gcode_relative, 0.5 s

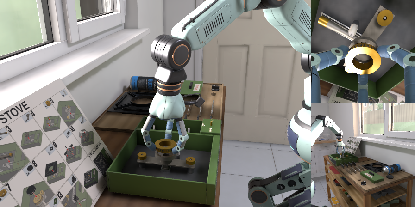R 440 415 95, 7 0 -100, 1 100 0, 51, tips 0 -34 146, 29 17 146, -30 17 146. Base. Camera 297 1123 497, 21 -91 -37, -98 -22 -3

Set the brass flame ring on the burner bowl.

G91 G1 X0.1 Y-0.6 Z-5.6 A-2.0 B0.4 C0.0 S36.5
